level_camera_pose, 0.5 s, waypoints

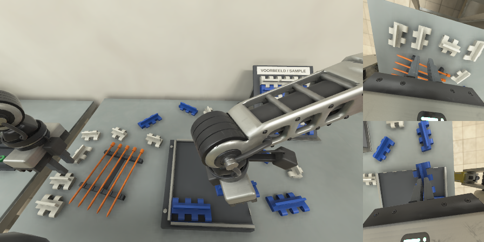R 135 342 127, 41 91 5, 10 1 -100, 5. L -336 373 194, 0 100 0, 3 0 100, 21. Base. Head 10 45. Camera 452, 0 71 71, 100 0 0
R534585282541591505510501400005 L416593298500600500503500600021 B500500500 E500500

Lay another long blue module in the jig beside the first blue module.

R531589272541591499497500400000 L406600294500600500503500600021
